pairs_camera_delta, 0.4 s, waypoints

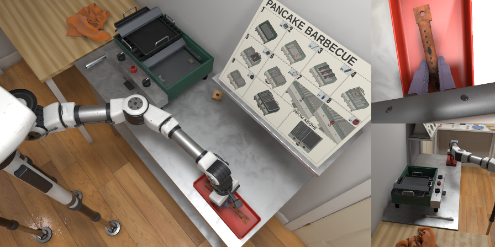R 164 304 1100, 26 65 72, -68 65 -34, 17. Base. Camera 1133, 0 -47 -88

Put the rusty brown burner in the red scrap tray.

position x=+0 y=+0 z=+1 grip=+29
